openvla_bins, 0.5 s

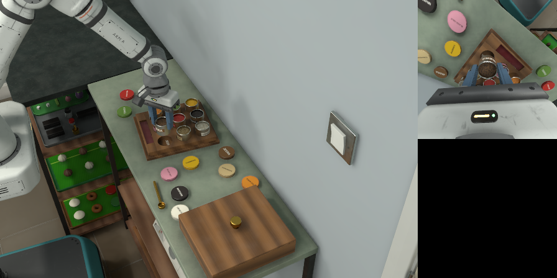R -140 -50 1642, 5 73 69, -89 -29 36, 43. Base. Camera 1186, -4 -73 -68

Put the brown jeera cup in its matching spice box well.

129 133 132 128 128 128 74 128 128 128
